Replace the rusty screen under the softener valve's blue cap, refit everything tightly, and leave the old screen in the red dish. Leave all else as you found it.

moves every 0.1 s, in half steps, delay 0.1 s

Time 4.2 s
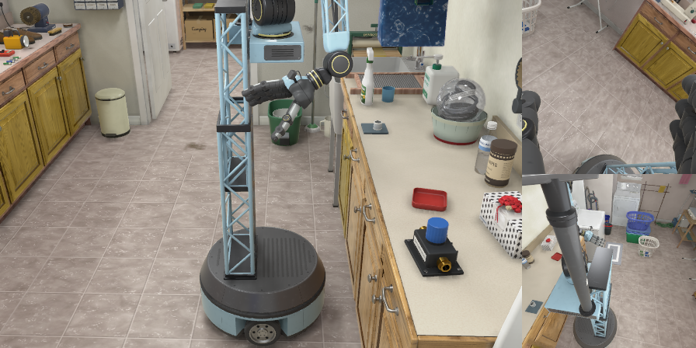C528 R501660644417551479456462581152t500408676i530590678m500590678r470590678e546517698

hold
B500500499
B500500495
B500500489
B500500482
B500500476
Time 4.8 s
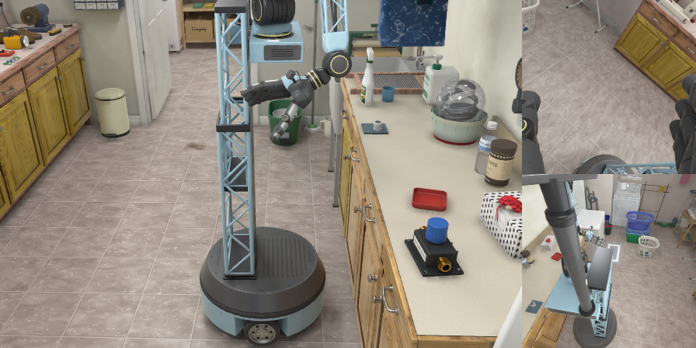C528 R499660644416551481457462582152t500408676i530590678m500590678r470590678e544517696

R497500500 B500500470
B500500465
B500500460
B500500454
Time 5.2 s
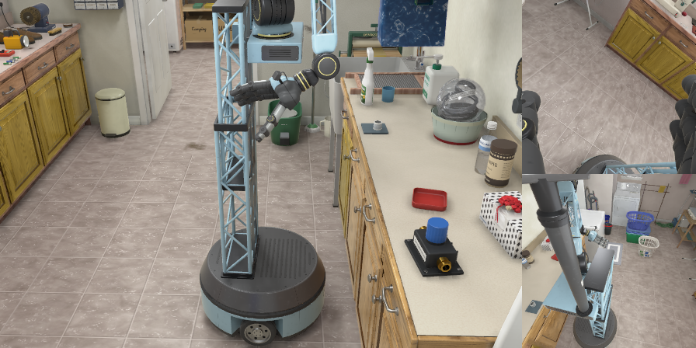C528 R486660644415551488465461585152t500408676i530590678m500590678r470590678e535517692

B500500449
B500500444
B500500440
B500500435
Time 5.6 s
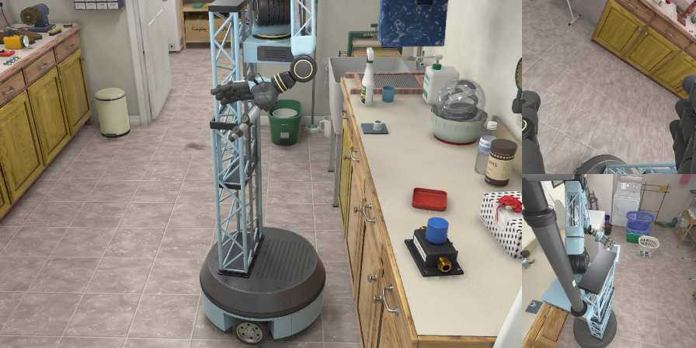C528 R467660647414551500477461589152t500408676i530590678m500590678r470590678e522517687

B500500432
R497500501 B500500428
B500500425
B500500421
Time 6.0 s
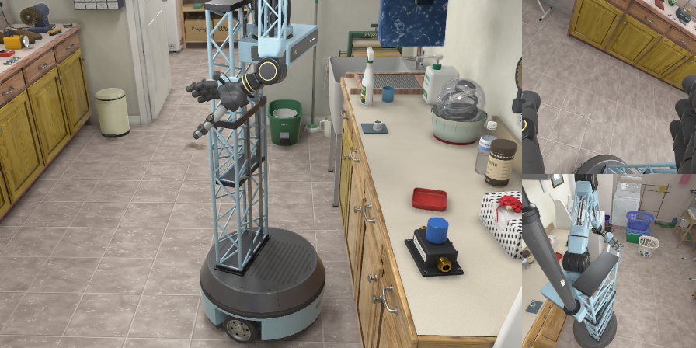C528 R442660655416551517495461592152t500408676i530590678m500590678r470590678e503517684

B500500419
B500500417
B500500415
B500500413
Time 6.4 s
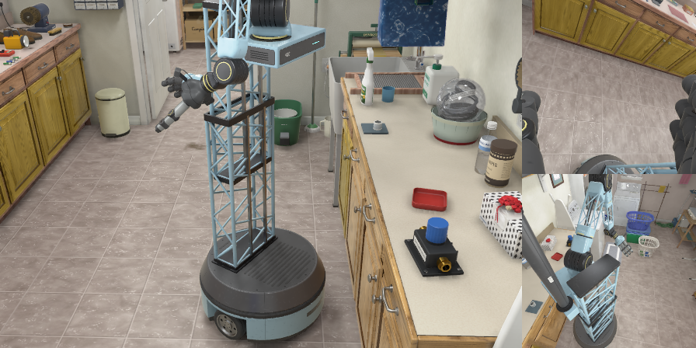C528 R415660671422551536516461591152t500408676i530590678m500590678r470590678e480517685

B500500412
B500500412
B500500412
B500500412
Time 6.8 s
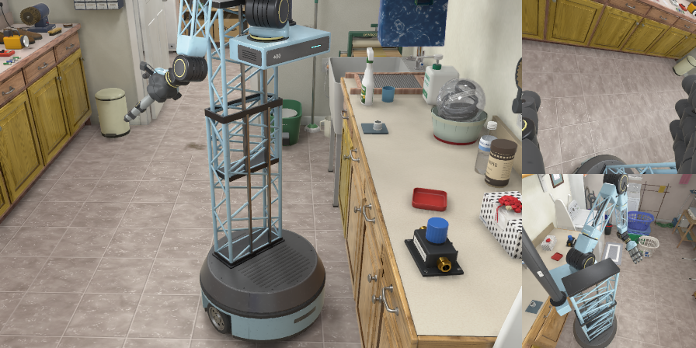C528 R390660694433551554538461584152t500408676i530590678m500590678r470590678e457517691

B500500413
B500500414
B500500415
B500500416
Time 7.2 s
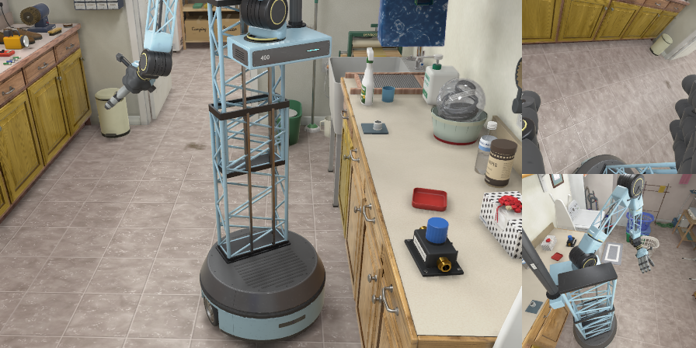C528 R373660721448551568557461573152t500408676i530590678m500590678r470590678e437517703

B500500419
B500500422
B500500425
B500500428
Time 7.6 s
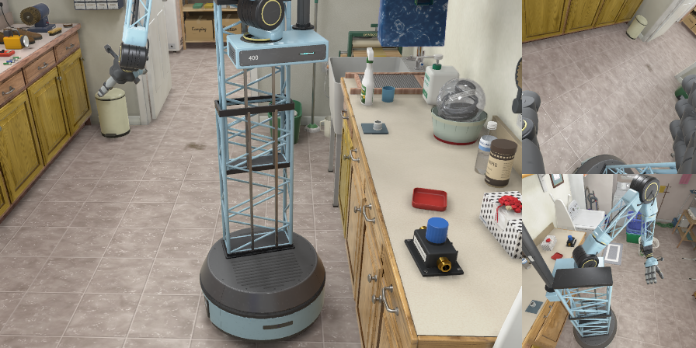C528 R363660750464551578572461558152t500408676i530590678m500590678r470590678e422517718

B500500432
B500500436
B500500440
B500500445
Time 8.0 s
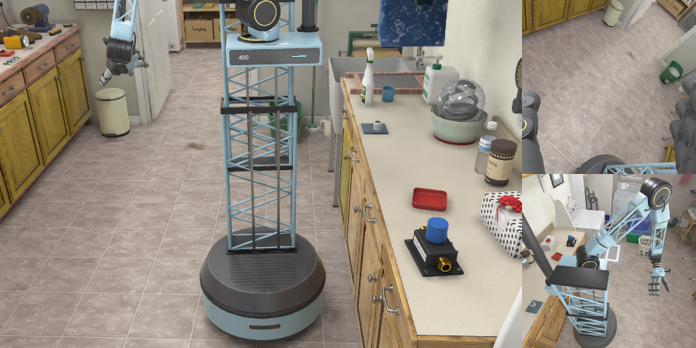C528 R359660776480551583581461544152t500408676i530590678m500590678r470590678e412517732

B500500450
R501498498 B500500455
B500500460
R501500498 B500500466
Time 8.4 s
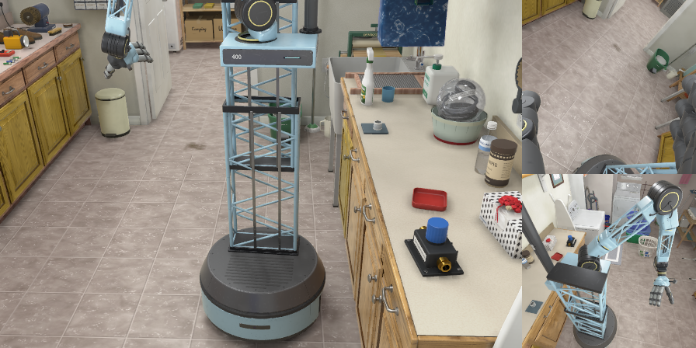C528 R360660794491551585587462532152t500408676i530590678m500590678r470590678e406517743

B500500472
R499500497 B500500477
B500500483
B500500489
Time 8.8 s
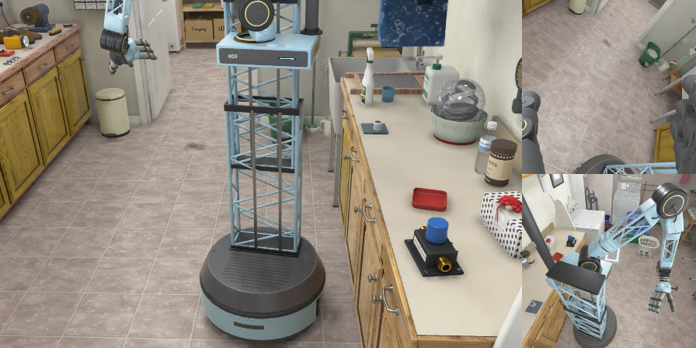C528 R361660804498551586589461525152t500408676i530590678m500590678r470590678e404517749

hold
B504500499
B511500500
B521500500
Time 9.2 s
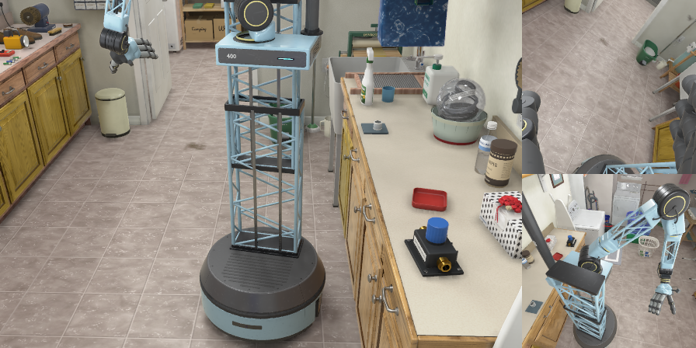C528 R362660806499552586589462524152t500408676i530590678m500590678r470590678e403517749

B530500500
B539500500
B547500500
B555500500
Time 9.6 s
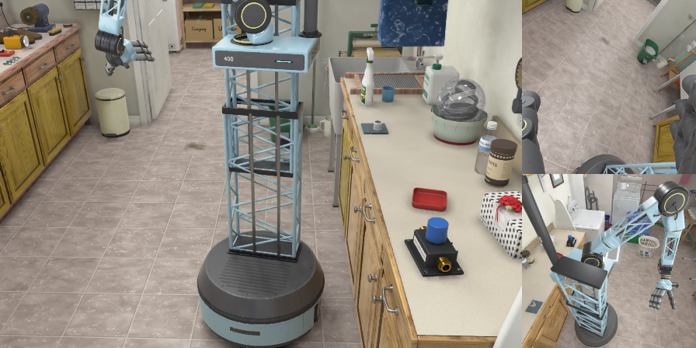C528 R359660793499552586589462524152t500408676i530590678m500590678r470590678e400517735

B561500500
B567500500
B571500501
B574500501
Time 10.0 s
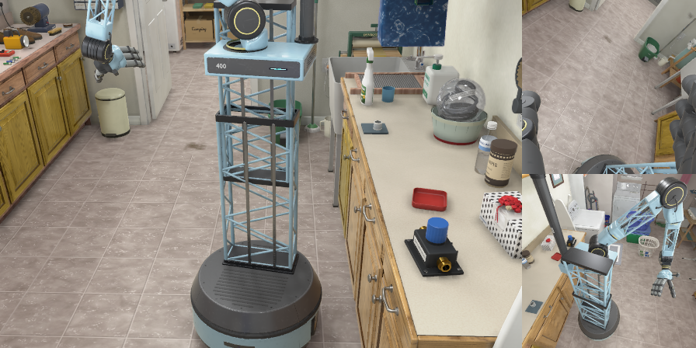C528 R353660769499551586589462524152t500408676i530590678m500590678r470590678e394517709

B575500500
B576500500
B576500500
B574500500
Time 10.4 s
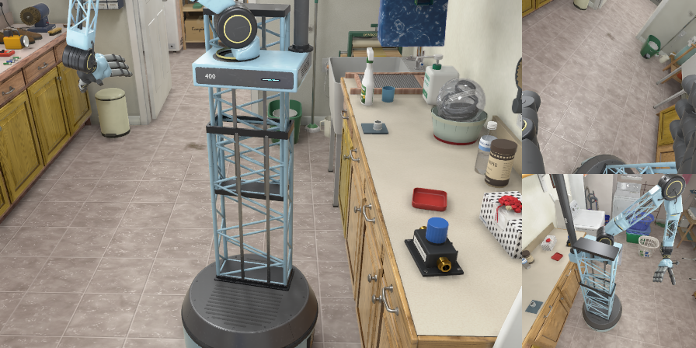C528 R346660739499551586589461524152t500408676i530590678m500590678r470590678e386517680

B571500500
B566500500
B561500500
B554500500
